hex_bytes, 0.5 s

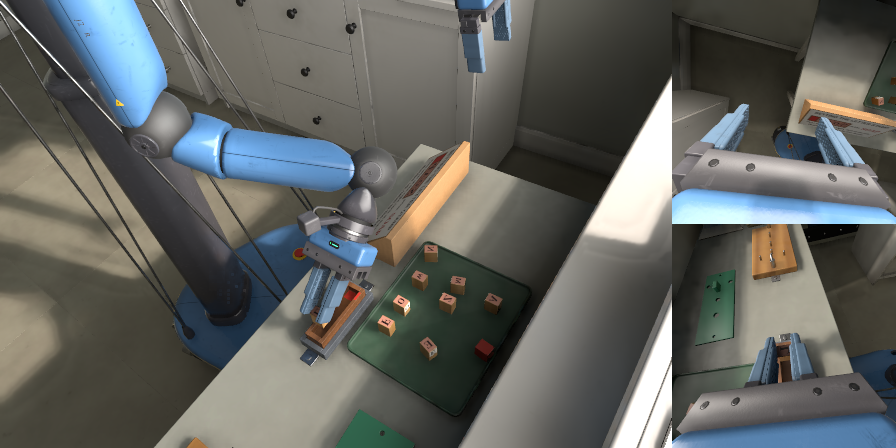R -134 657 396, -47 64 -61, -80 0 60, 21. L 188 508 796, 14 99 -9, -57 1 -82, 94. Base. Camera 737, -12 75 65, 99 16 0

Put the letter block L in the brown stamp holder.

7EA7E88577F2802812FF7800800800800800800000800800800
